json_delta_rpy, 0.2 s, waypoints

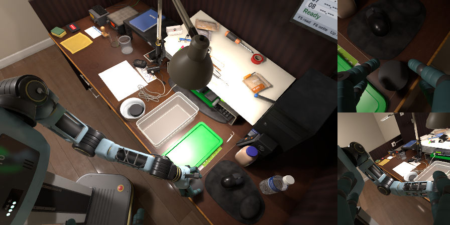R 381 -64 474, -28 94 -19, 91 20 -38, 112, tips 19 -66 131, 19 66 131, -19 66 131, -19 -66 131. L 608 89 91, 64 -6 -77, -11 -99 0, 40, tips 19 29 131, 19 -28 131, -19 -51 131, -19 49 131. Camera 507 -47 900, -4 51 -86, 100 6 -1

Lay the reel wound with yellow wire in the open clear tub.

{"right": {"position": {"x": 0.3, "y": 0.6, "z": 0.0}, "rotation": {"roll": 0.0, "pitch": -0.1, "yaw": 0.0}}, "left": {"position": {"x": 12.5, "y": 0.8, "z": -34.5}, "rotation": {"roll": -0.2, "pitch": 0.0, "yaw": 0.5}, "grip": 0.76, "thumb": {"thumb_x": 0.0, "thumb_y": 22.0, "thumb_z": 0.0}, "index": {"index_x": 0.0, "index_y": -23.0, "index_z": 0.0}, "middle": {"middle_x": 0.0, "middle_y": -1.0, "middle_z": 0.0}, "ring": {"ring_x": 0.0, "ring_y": 2.0, "ring_z": 0.0}}}
